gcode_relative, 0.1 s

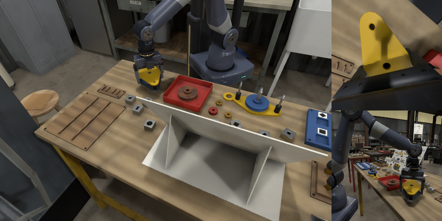R 142 -439 39, 0 0 -100, 5 100 0, 101. Camera 916 -630 607, -67 22 -70, 36 93 -6

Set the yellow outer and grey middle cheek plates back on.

G91 G1 X-0.3 Y-0.2 Z5.4 A0.0 B0.0 C0.0 S91.2
